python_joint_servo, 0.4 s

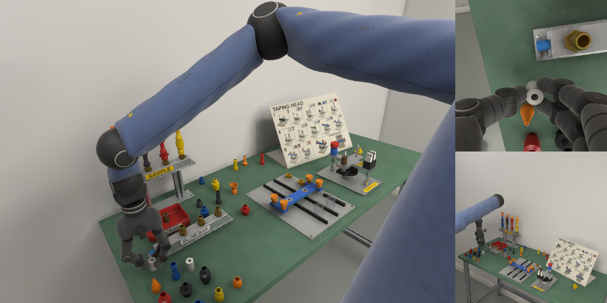R joints 102 -13 -118 88 -60 12 -81, 636 305 910, 0 0 -100, 4 -100 0, 9, tips 0 -15 177, 15 16 178, -15 16 179. Torso joints 771. Base. Camera 40 272 1495, 84 -32 -44, -39 -92 -7
arm.servo_j([1.777, -0.230, -2.057, 1.536, -1.050, 0.209, -1.411])
arm.gripper.move(0.009)
arm.move_thumb(0.000, -0.015, 0.177)
arm.move_index(0.015, 0.016, 0.178)
arm.move_middle(-0.015, 0.016, 0.179)
torso.move(0.771)
base.move(0.000, 0.000, 0.000)

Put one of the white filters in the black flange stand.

arm.servo_j([1.809, -0.111, -2.031, 1.651, -1.075, 0.189, -1.322])
arm.gripper.move(0.000)
arm.move_thumb(0.000, -0.009, 0.174)
arm.move_index(0.015, 0.011, 0.177)
arm.move_middle(-0.015, 0.008, 0.176)
